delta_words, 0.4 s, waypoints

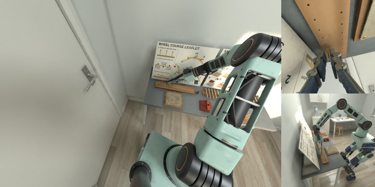R 248 600 505, -68 71 16, -22 0 -98, 12. Camera 650, 0 84 54, 100 0 0

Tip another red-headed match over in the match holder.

R close 12
